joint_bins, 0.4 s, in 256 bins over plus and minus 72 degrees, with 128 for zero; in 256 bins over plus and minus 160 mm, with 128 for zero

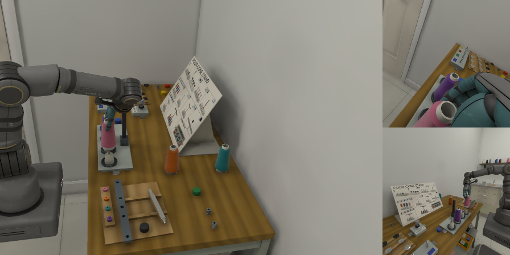R joints 76 14 88 107 27 79 -75, 341 133 172, -31 1 -95, 5 100 0, 31, tips 12 18 104, 18 61 105, 3 62 105. Torso joints 382. Base. Camera 314 -892 780, 26 82 -51, 97 -24 10

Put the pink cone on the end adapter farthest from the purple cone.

116 134 117 136 123 117 125 52 128 128 128 128 128 128 128 128 128 128 128 128 128
